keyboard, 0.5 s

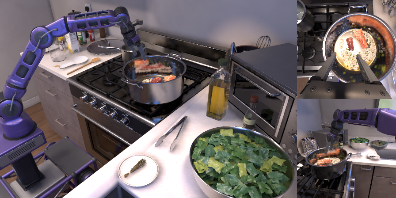R -71 521 1205, 26 92 30, 66 5 -75, 66. Camera 762, -3 55 84, 100 5 0

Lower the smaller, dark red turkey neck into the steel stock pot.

> a24 r44 s16 i1
